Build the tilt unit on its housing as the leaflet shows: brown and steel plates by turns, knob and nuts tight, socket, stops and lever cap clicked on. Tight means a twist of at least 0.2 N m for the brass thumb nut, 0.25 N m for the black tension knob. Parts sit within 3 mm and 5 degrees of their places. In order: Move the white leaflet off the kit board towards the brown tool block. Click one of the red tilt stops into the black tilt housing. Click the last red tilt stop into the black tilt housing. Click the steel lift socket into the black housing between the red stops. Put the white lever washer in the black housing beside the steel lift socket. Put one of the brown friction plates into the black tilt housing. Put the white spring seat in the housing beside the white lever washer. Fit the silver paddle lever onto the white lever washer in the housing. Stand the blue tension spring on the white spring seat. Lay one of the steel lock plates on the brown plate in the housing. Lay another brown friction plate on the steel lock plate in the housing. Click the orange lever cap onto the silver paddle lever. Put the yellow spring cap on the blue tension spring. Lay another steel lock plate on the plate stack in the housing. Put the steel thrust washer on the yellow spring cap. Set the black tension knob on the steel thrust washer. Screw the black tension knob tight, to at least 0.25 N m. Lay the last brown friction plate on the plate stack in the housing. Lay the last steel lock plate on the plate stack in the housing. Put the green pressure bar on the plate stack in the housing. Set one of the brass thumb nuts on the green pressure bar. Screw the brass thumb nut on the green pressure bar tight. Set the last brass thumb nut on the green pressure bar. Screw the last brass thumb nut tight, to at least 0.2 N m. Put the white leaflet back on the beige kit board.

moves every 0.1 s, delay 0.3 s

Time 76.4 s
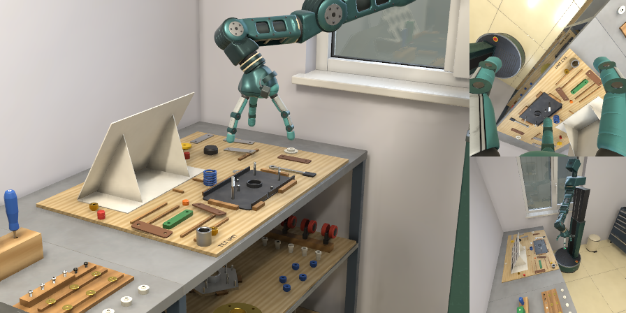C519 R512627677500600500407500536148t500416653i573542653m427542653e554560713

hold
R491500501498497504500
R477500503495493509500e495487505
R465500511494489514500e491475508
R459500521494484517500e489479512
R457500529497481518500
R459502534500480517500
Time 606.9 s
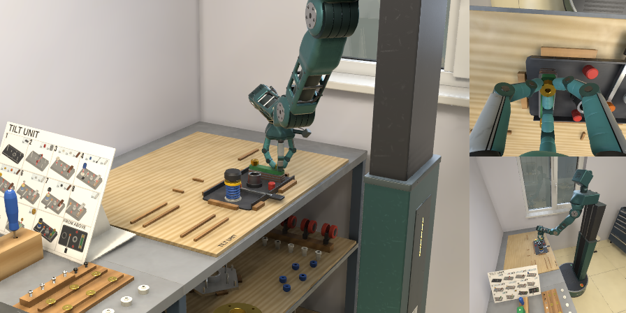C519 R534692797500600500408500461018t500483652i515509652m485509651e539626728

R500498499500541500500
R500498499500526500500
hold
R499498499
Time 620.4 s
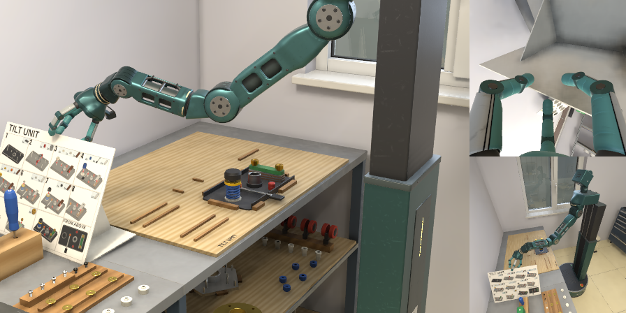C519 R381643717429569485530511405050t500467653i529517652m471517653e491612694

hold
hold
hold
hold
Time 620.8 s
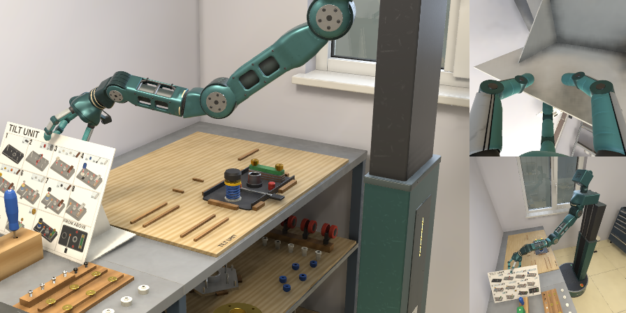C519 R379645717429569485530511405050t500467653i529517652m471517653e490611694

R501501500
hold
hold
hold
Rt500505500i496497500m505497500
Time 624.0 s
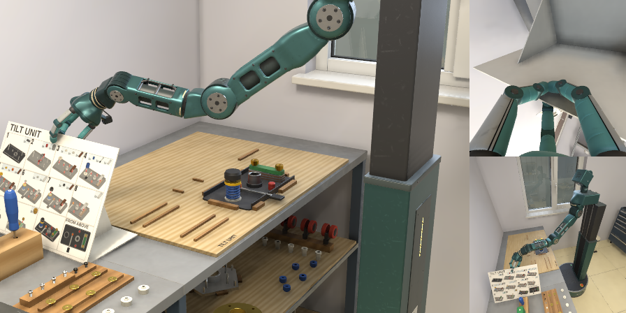C519 R380645717429569485530510405000t500494651i506503651m490506651e491612695

R520485520499513501500
R525490524500517501500
R527494526499519501500
R527495528499520500500
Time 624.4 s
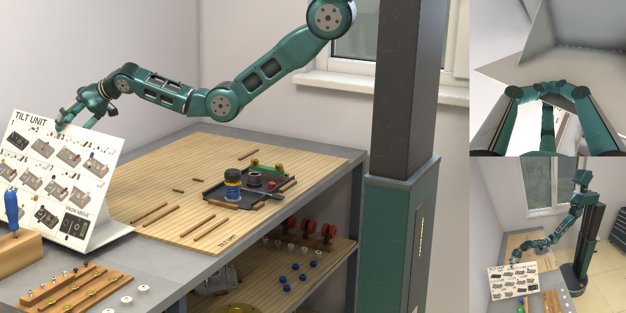C519 R386637724425566489520507402000t500495651i506503651m491505651e495615696

R527496528500520500500
R527497528500520500500
R526498528500520500500
R526498528500520500500
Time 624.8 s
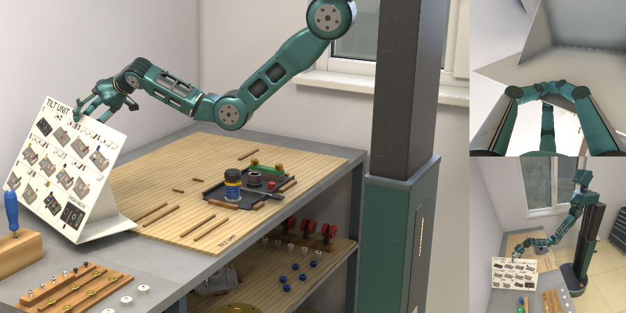C519 R396635735425565508496507400000t500495651i506503651m491505651e499620695

R527499527500520500500
R527499528500521501500
R526499528500521501500
R525499528500520500500
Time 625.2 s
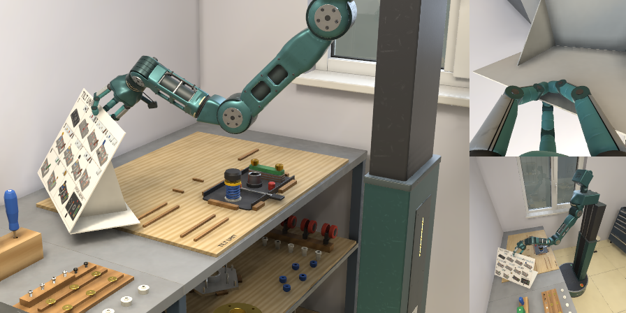C519 R408635749431566531464507407000t500495651i506503651m491505651e501621696

R525499528500520500500
R526500528500520500500
R526501528500520500500
R525501529500520500500
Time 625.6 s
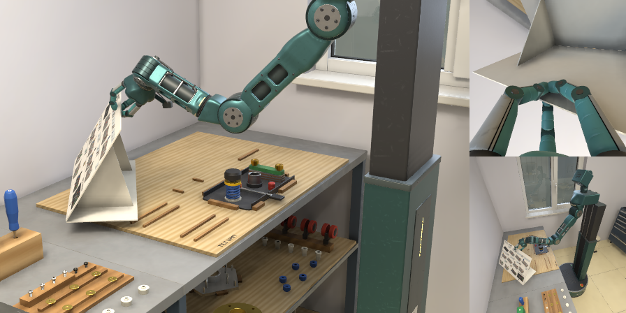C519 R418635760441565548442507419000t500495651i506503651m491505651e500620698

R525502528500520501500
R524504527500520501500
R523506526500518500500
R518509521500514500500
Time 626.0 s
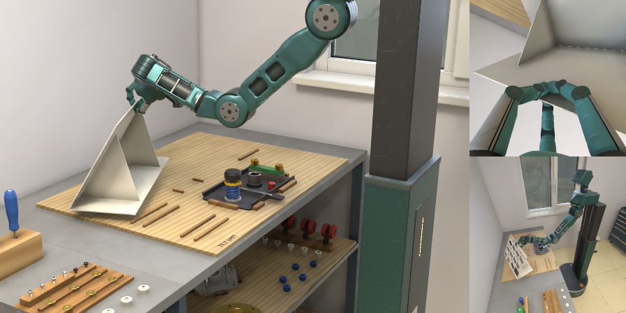C519 R429636772458565563421507439000t500495651i506503651m491505651e498617702

R512513513500509500500
R506515505500505501500
R502515501
R500511499
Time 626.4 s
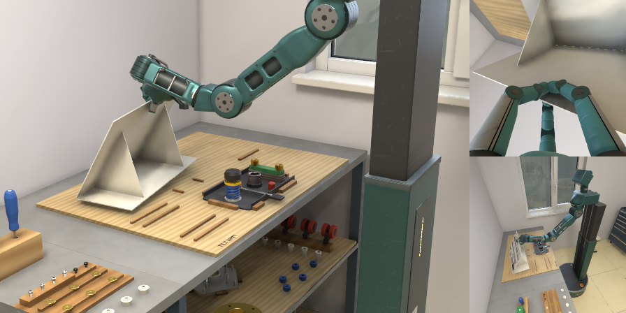C519 R438639782474565571409507459000t500495651i506503651m491505651e496613707

hold
hold
hold
R501500499t500513492i482490487m518490488
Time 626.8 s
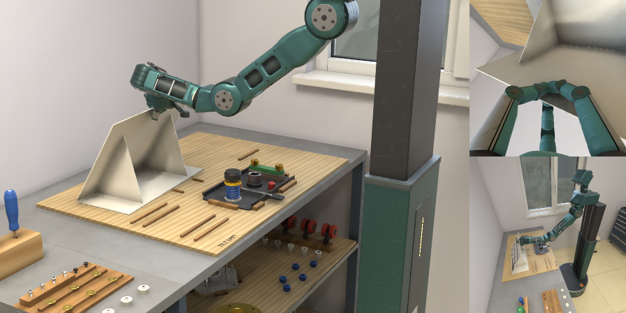C519 R439645783475566571408507462000t500495651i506503651m490506651e496613707

Rt500500499i499500500m501500500
Rt500499500i501500500m499500500
Rt500499500i501501500m499500500
Rt500499499i501501499m499500499
Rt500498500i502501500m499500499
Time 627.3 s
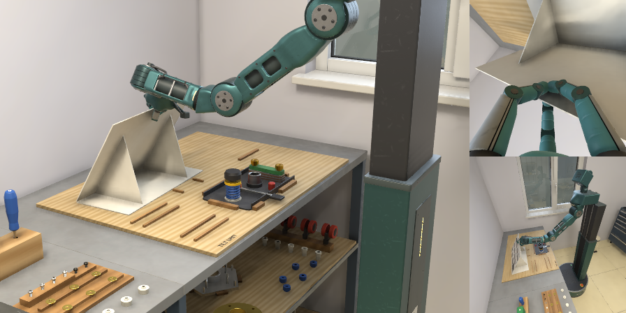C519 R439644783475565571408506462003t500493651i508504652m488507653e497613707

Rt500490500i508505500m493504499
R500500500t500484501i513507500m487507499
Rt500481501i516509501m483510500
Rt500485501i514508501
Rm495503501
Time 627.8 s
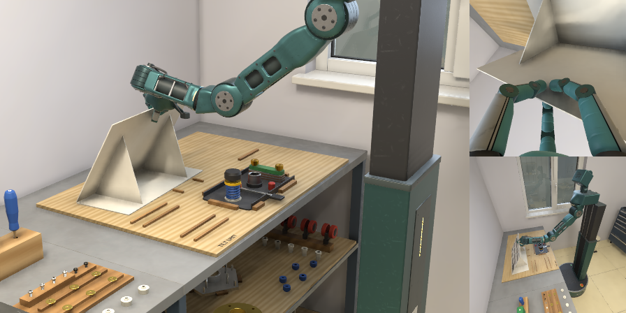C519 R439645783475565572408506462027t500479652i517510652m478512651e497613707

Rt500496500m500500501
hold
hold
hold
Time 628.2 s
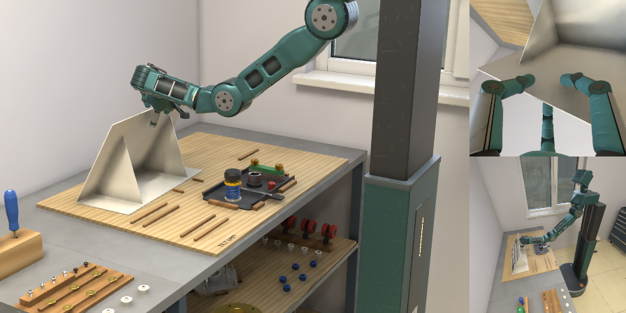C519 R439645783475565572408506462050t500467652i529516653m471517653e497613707

hold
R503494493
R505487486
R506484482
R507484483
R511484484
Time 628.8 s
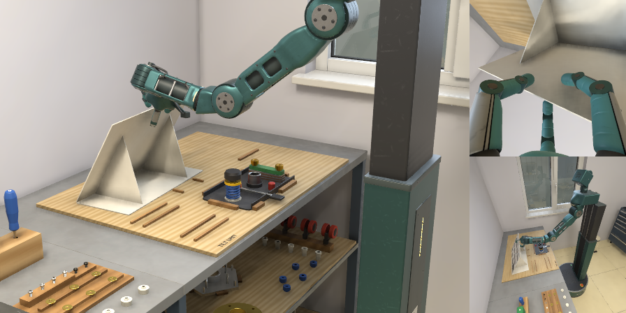C519 R440641780475565571408506462050t500467652i529517653m471517653e498615705

R517484485
R524484486
R530483487
R531483488
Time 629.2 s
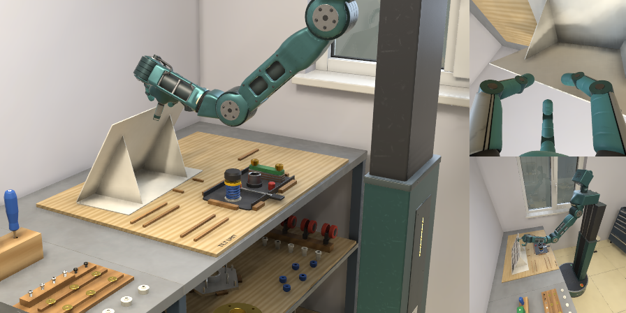C519 R445635773475565571408506462050t500467652i529517653m471517653e501620702

R528485489
R517491493
R506497498
hold
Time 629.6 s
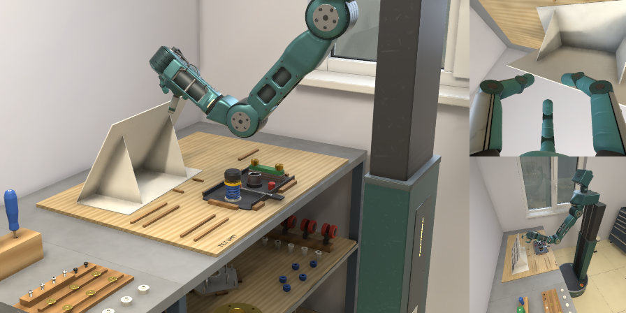C519 R458628768475565571408506462050t500467652i529517653m471517653e508626699

hold
hold
hold
hold
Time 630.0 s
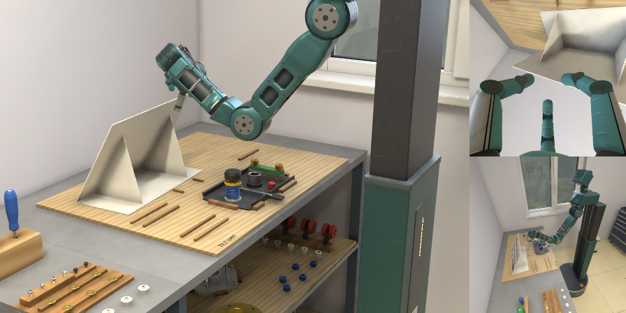C519 R459628768475565571408506462050t500467652i529517653m471517653e508626698

hold
hold
hold
hold
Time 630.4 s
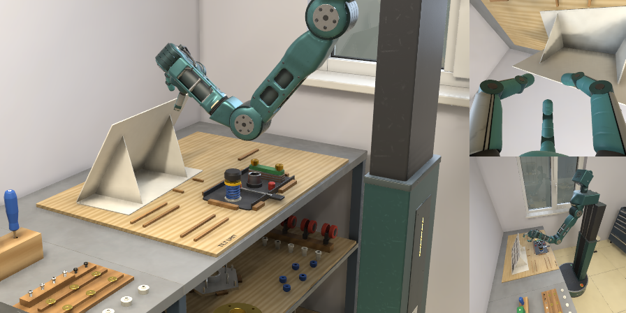C519 R459627767475565572408506462050t500467652i529517653m471517653e508626698

hold
hold
hold
hold
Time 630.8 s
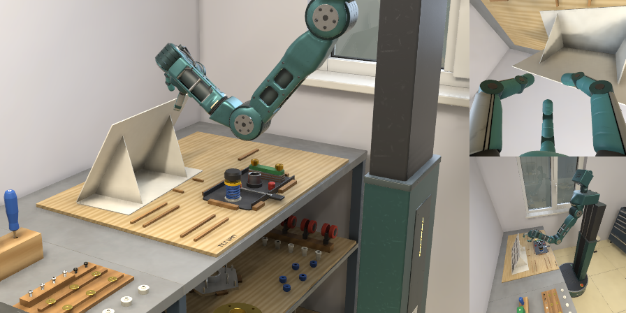C519 R459628768475565572408506462050t500467652i529517653m471517653e508626698

hold
hold
hold
hold
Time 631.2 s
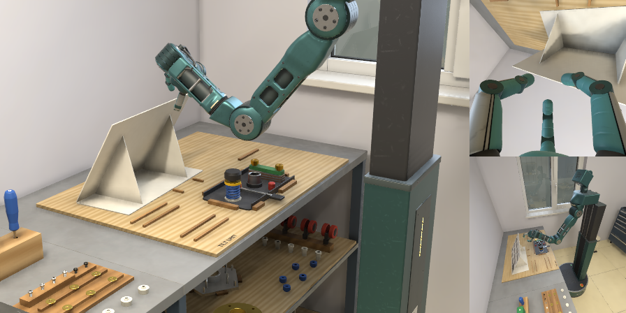C519 R459627768475565572408506462050t500467652i529517653m471517653e508626698

done
